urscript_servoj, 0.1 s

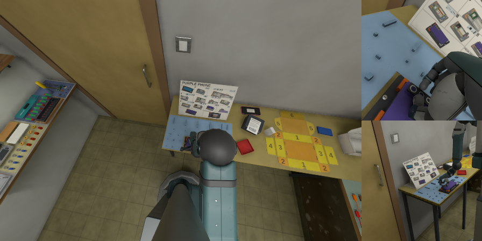R joints -99 62 116 -35 8, -38 476 30, -9 0 -100, -5 100 0, 4, tips 18 32 107, 18 59 109, 6 44 68. Torso joints 802. Base. Head 100 66. Camera -71 232 908, -7 40 -91, 98 18 0
servoj([-1.7335, 1.0830, 2.0190, -0.6141, 0.1409])
rq_move(243)
set_thumb([0.018, 0.032, 0.107])
set_index([0.018, 0.059, 0.109])
set_middle([0.006, 0.044, 0.068])
set_torso([0.802])
set_base([0.000, 0.000, 0.0000])
set_head([1.7522, 1.1508])

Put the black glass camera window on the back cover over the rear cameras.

servoj([-1.7323, 1.0960, 2.0102, -0.6176, 0.1500])
rq_move(250)
set_thumb([0.017, 0.033, 0.106])
set_index([0.019, 0.057, 0.108])
set_middle([0.006, 0.044, 0.069])
set_base([0.000, 0.000, -0.0003])
set_head([1.7492, 1.1500])
